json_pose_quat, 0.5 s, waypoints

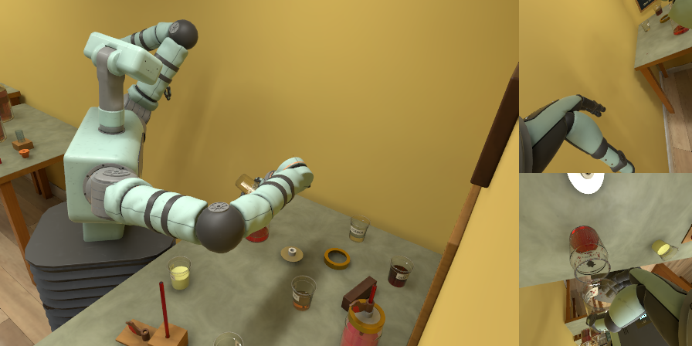R 417 -96 169, -17 96 -22, -60 -28 -75, 44, tips 14 14 105, 17 71 106, 4 69 106. L 131 434 260, 0 0 -100, -100 0 0, 81, tips 13 10 103, 18 -89 104, 3 -89 105. Camera 240 -990 759, 19 84 -51, 98 -19 5
{"right": {"position": [0.417, -0.096, 0.169], "rotation": [0.565, -0.756, 0.199, 0.263], "gripper": 0.044, "thumb": [0.014, 0.014, 0.105], "index": [0.017, 0.071, 0.106], "middle": [0.004, 0.069, 0.106]}, "left": {"position": [0.131, 0.434, 0.260], "rotation": [0.001, 0.707, -0.707, -0.001], "gripper": 0.081, "thumb": [0.013, 0.010, 0.103], "index": [0.018, -0.089, 0.104], "middle": [0.003, -0.089, 0.105]}}

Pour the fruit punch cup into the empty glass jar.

{"right": {"position": [0.412, -0.093, 0.166], "rotation": [0.529, -0.805, 0.179, 0.202], "gripper": 0.029, "thumb": [0.014, 0.022, 0.104], "index": [0.017, 0.070, 0.106], "middle": [0.003, 0.062, 0.104]}, "left": {"rotation": [0.002, 0.706, -0.708, 0.000]}}
